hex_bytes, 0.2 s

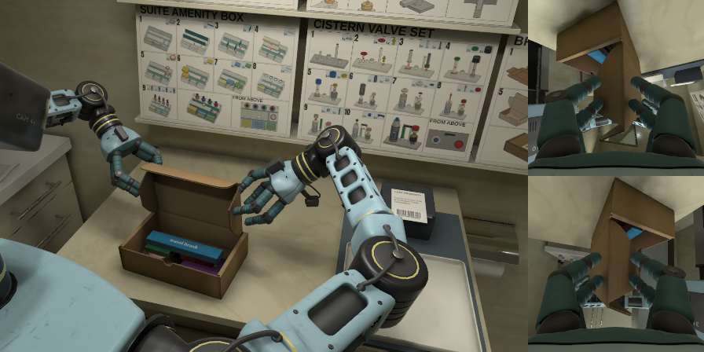R -26 541 718, -78 62 1, 6 10 -99, 38, tips 19 -27 131, 19 27 132, -19 27 131, -19 -27 131. L -241 540 796, 61 62 -49, 69 -10 72, 38, tips 18 27 131, 19 -27 131, -19 -27 131, -19 27 131. Base. Camera 690, 1 55 84, 100 -2 0

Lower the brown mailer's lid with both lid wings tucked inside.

8268808689028A26C9AA180080080080080080080080080080080080082477786470B8B193DA9D800800800800800800800800800800800800800800800
